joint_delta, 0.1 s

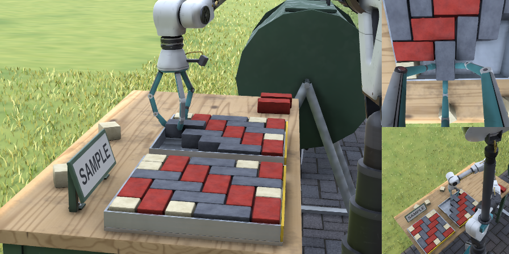R joints 101 60 -114 122 88 -75 12, 487 -274 53, -5 1 -100, 66 75 -3, 49, tips 0 -33 198, 29 16 199, -23 13 198. Torso joints 343. Base. Camera 502 1377 518, -3 -96 -28, -100 3 2

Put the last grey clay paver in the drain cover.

R510496483497503510499486t500507498i492492497m504498499 B500500500
